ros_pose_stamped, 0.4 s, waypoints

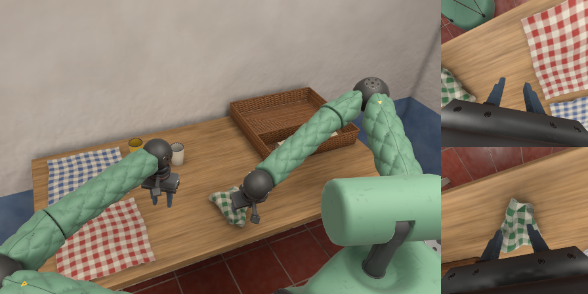R 564 -43 66, 41 -6 -91, 14 99 -1, 51. L 659 210 124, 0 0 -100, 64 76 0, 39. Base. Camera -130 466 1019, 67 -40 -63, -48 -87 4
right_pose: {position: {x: 0.5637, y: -0.0434, z: 0.0657}, orientation: {x: 0.068, y: 0.975, z: -0.017, w: 0.212}}
right_gripper: {position: 0.0507}
left_pose: {position: {x: 0.6586, y: 0.2105, z: 0.1238}, orientation: {x: 0.343, y: 0.939, z: -0.002, w: 0.001}}
left_gripper: {position: 0.0386}
base: {forward: 0.0000, left: 0.0000, turn_left: 0.000}

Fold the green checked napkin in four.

right_pose: {position: {x: 0.5574, y: -0.0430, z: 0.1014}, orientation: {x: 0.069, y: 0.994, z: -0.007, w: 0.088}}
right_gripper: {position: 0.0727}
left_pose: {position: {x: 0.6590, y: 0.2100, z: 0.1236}, orientation: {x: 0.343, y: 0.939, z: -0.002, w: 0.001}}
